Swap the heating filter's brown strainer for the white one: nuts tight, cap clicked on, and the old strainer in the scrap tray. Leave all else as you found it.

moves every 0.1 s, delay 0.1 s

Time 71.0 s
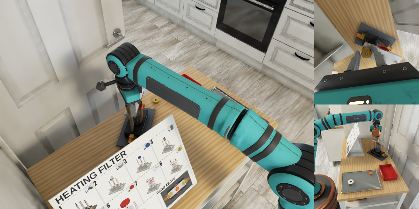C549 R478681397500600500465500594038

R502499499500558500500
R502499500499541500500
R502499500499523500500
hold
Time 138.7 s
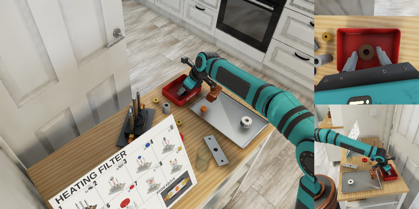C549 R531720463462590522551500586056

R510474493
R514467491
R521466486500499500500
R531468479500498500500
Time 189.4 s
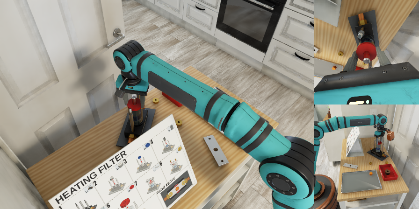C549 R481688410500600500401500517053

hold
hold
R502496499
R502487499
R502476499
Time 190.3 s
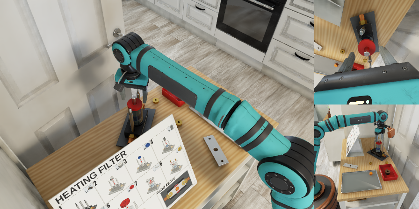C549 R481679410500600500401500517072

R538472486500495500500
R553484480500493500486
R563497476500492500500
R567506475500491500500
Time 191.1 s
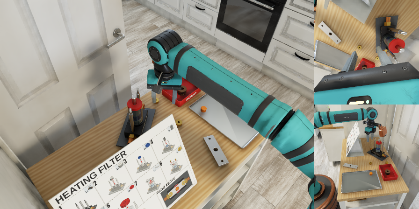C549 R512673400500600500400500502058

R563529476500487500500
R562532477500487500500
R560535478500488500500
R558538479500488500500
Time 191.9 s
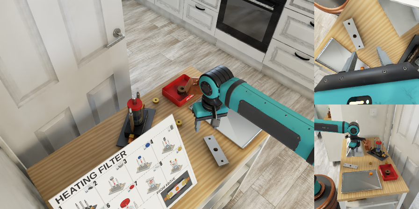C549 R550696387500600500403500475058

R529550489500493500500
R519543492
R510530496500497500500
R505519497
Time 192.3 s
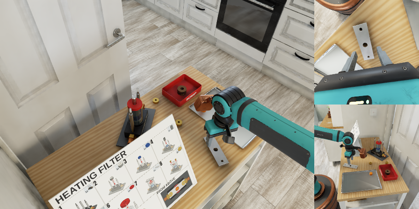C549 R561712383500600500406500467058

R502509499
hold
hold
R500499499
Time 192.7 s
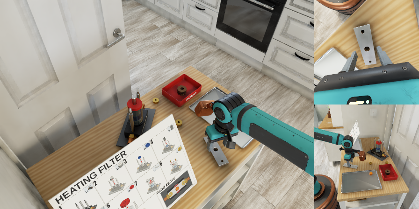C549 R562718383500600500406500465058

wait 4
R500500499
hold
hold
R500512499
R500523499
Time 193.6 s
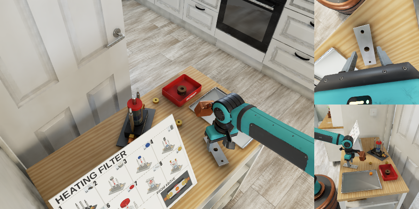C549 R562718383500600500406500465058

R500524499500501500500
hold
hold
hold
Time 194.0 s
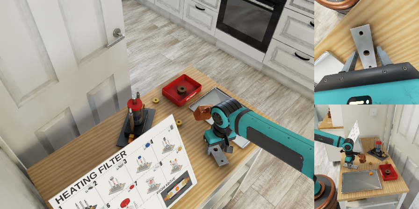C549 R561724383500600500406500466058

hold
R500499499500500500472
hold
hold
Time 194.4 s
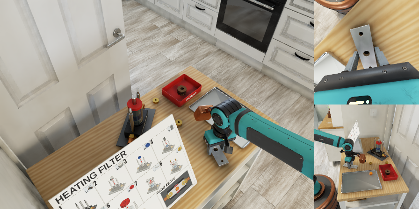C549 R561725382500600500406500466044

hold
R500496500
R499483500
R497466501500501500500
R489448503500504500500
R479437507500506500500
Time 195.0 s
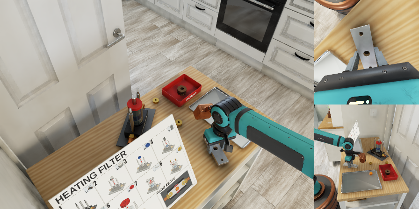C549 R561721383500600500406500466044

R467436512500508500500
R459439515500509500500
R452445518500510500500
R448449519500511500500
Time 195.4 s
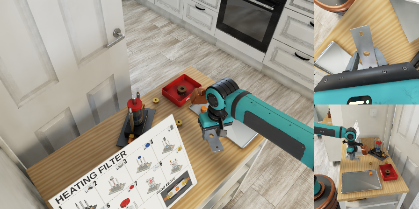C549 R552701386500600500404500474044

R444453520500512500500
R441456521500512500500
R439459521500513501500
R437462522500513501500
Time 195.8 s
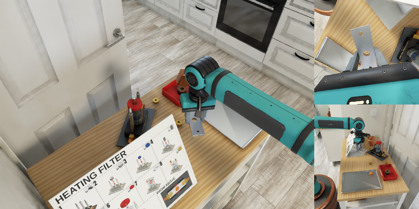C549 R535686392501600500401501486044

R436466523500513501500
R435469523500512500500
R434473524500511500500
R433477524500511500500
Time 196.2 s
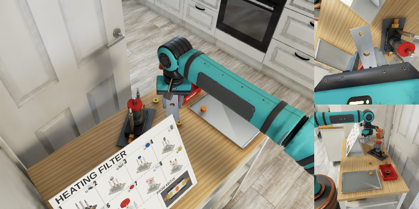C549 R514674399500600500400500501044

R432484525500510501500
R434492524500509501500
R446504520500507501500
R461512514500505500500
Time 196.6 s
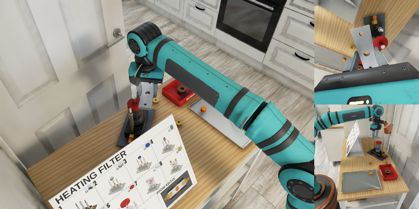C549 R491669406500600500401500512044

R478514508
R490511503
R498506501
hold
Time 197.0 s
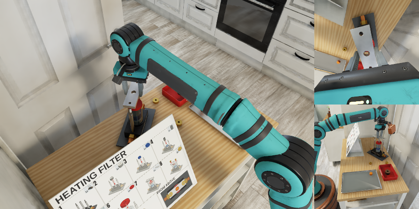C549 R481673410501600500401501517044

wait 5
R502498500
hold
hold
R502505500
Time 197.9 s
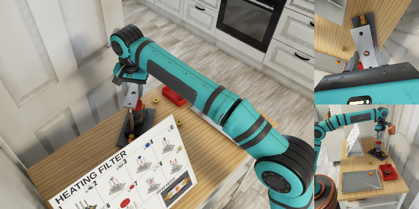C549 R481674410501600500401500517044

R502513499
R502522499
R502526499
R502523500
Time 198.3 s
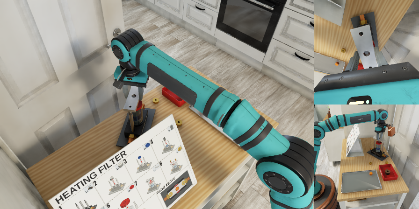C549 R481679410501600500401501517044

R502517500
R502509500
hold
hold
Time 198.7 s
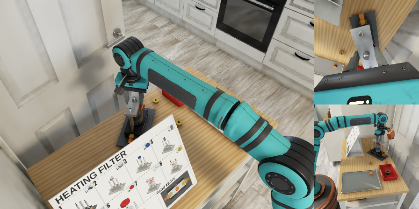C549 R481685410501600500401501517044

hold
R501500499500500500514
hold
hold
hold
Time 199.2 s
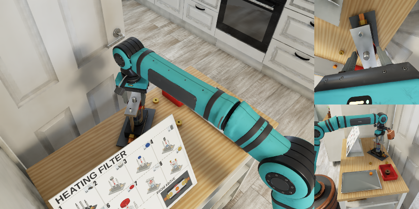C549 R481685410500600500401500517058

R502493500
R502484500
R502475500
R501468499
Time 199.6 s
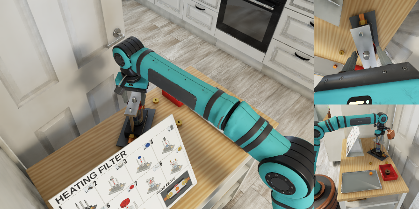C549 R481685410500600500401500517058

R507469496500496500500
R517472491500489500500
R534480484500477500500
R550488477500463501500
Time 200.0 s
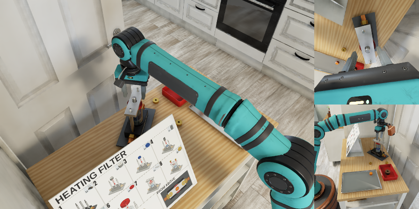C549 R482675409501600500401500513058

R560497474500451501484
R563505475500443501500
R562513481500440500500
R561520487500439500500
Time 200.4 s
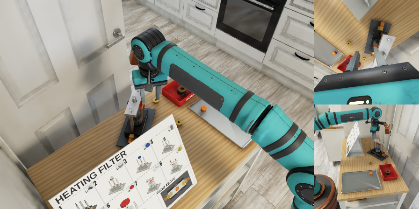C549 R499673402500600500406500466042

R558528496500440500500
R555537506500441500500
R546546516500449500500
R535554526500460500500
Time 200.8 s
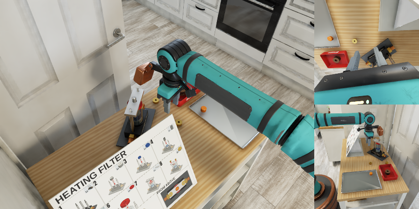C549 R518681400500600500448500415042

R522559531500474500500
R511562533500486500500
R504560528
R501552520
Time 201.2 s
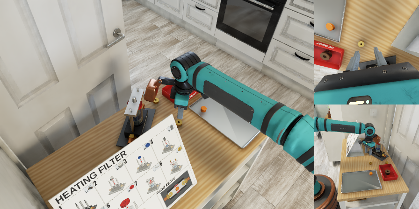C549 R526700410500600500482500402042

R500539512
R500525505
R500515502
hold
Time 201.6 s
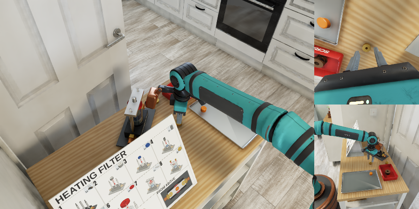C549 R526715415500600500483500401042

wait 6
R500499499
hold
hold
R500513499
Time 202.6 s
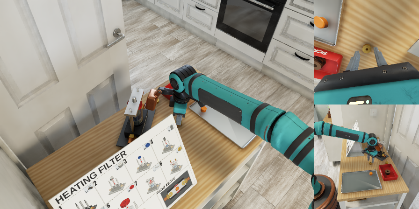C549 R526717416500600500483500401042

R500525499
R500526499
hold
hold
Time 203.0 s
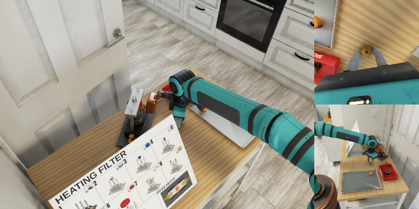C549 R526723415500600500483500401042

R501500499
hold
hold
R500499499500500500460
R500498499500500500460
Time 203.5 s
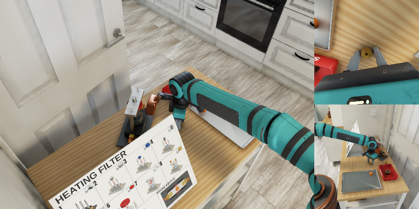C549 R526724415500600500483500401042

R501498499500500500460
R501498500
R501491499500499500500
R501477499500497500500
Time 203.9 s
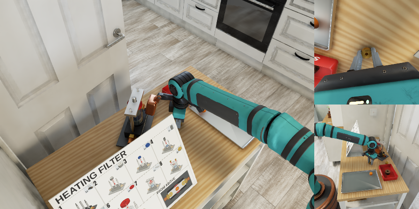C549 R526724415500600500483500401027

R501460494500493500500
R503445487500488500500
R502437479500482500500
R501435472500477500500
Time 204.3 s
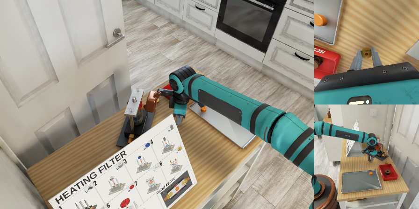C549 R526715414500600500489500401027

R497436468500474500500
R493438466500472500500
R487440465500470500500
R480441467500468500500
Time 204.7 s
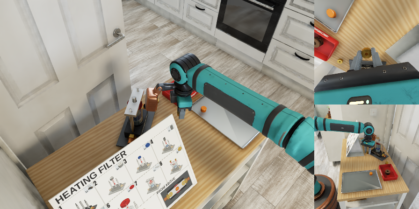C549 R525694405500600500517500401027

R471444470499467500500
R462448475499466500500
R453454481499466500500
R445460488499467500500
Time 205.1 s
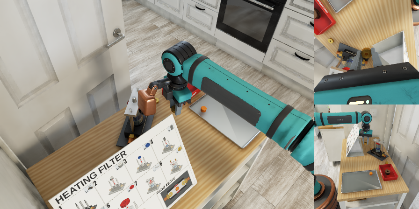C549 R518676395500600501551501414027

R439469496499468500500
R435479503500470500500
R435494509500472500500
R437508514500475500500
